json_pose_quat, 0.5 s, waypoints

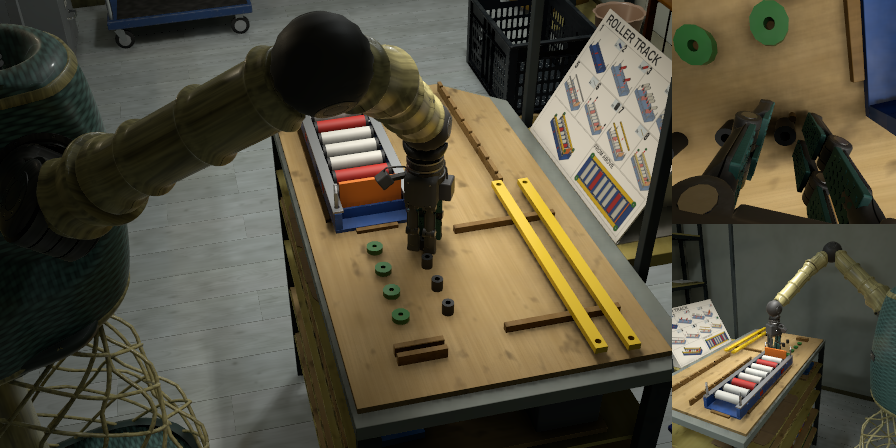R 664 -288 40, 1 0 -100, 71 70 0, 32. Base. Camera 11 -1339 989, 33 73 -60, 89 -45 -5
{"arm": {"position": [0.664, -0.288, 0.040], "rotation": [0.003, 0.387, 0.922, 0.000], "gripper": 0.032}, "base": [0.000, 0.000, 0.000]}

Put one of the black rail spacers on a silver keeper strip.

{"arm": {"rotation": [0.004, 0.387, 0.922, 0.001], "gripper": 0.000}}
